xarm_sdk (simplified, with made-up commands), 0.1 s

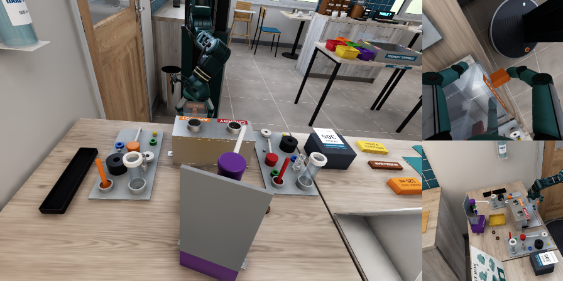R 365 72 65, -17 -5 -98, -70 71 9, 83, tips 0 -58 152, 33 19 151, -46 27 152. Base. Camera 1056 226 505, -78 -9 -62, -19 98 10
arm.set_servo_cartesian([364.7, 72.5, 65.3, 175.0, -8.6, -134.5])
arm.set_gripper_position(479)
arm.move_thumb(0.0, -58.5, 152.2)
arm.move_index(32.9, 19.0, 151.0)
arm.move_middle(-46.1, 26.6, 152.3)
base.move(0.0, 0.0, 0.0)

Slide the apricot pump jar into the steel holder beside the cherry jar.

arm.set_servo_cartesian([366.7, 73.8, 63.3, 174.8, -8.4, -135.0])
arm.set_gripper_position(393)
arm.move_thumb(0.0, -41.4, 151.2)
arm.move_index(26.9, 14.0, 150.0)
arm.move_middle(-28.1, 8.6, 148.3)
base.move(0.1, 0.0, 0.0)
